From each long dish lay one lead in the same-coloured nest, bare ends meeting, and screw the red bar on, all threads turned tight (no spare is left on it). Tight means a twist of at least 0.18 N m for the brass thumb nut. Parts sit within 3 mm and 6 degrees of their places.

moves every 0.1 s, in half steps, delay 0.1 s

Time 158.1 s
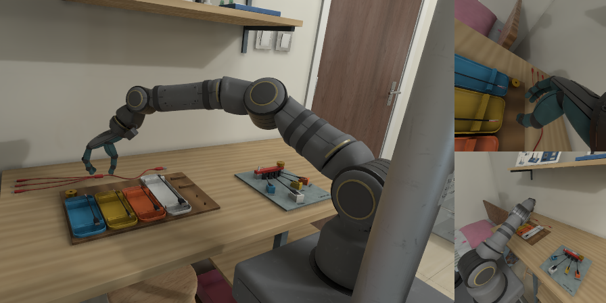C520 R424586434501600500400501494033t513516604i520562605m505562605e522530410

hold
hold
hold
hold
B500502500
B500511500
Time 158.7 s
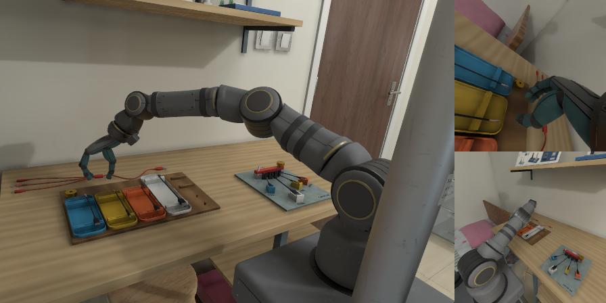C520 R423589433500600500401500487033t513516604i520562605m505562605e521534411

B500526500
B500538500
B500539500
B500530500
B500514500
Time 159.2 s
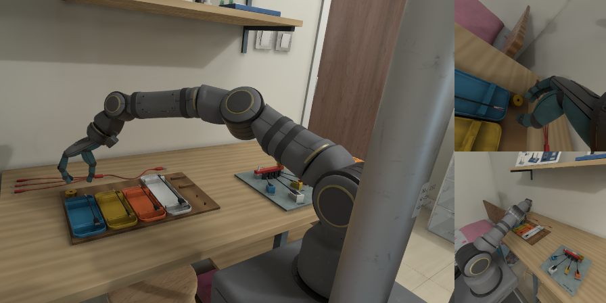C520 R411589425500600500401500487033t513516604i520562605m505562605e510534403

hold
hold
hold
hold
hold
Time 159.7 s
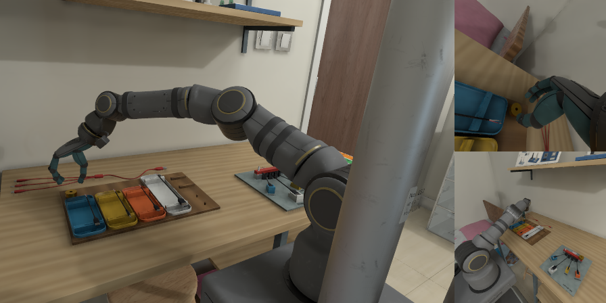C520 R409589424500600500401500487033t513516604i520562605m505562605e507534401

hold
R502516499t500502500i500498500m500498500
R502534499t500503500m500499500
R503544497t501510499i500495499m500496499
R503542500t500501500i500499500m500499500
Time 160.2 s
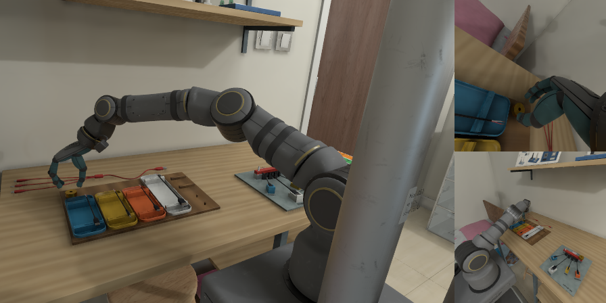C520 R408592423500600500401500487030t513518604i520561605m505561605e507534402

R503530500t501507499i500496499m500496499
Rt500496501i500501501m500501501
Rm500501501
R502500499t499495501
Rt499498500i500501500
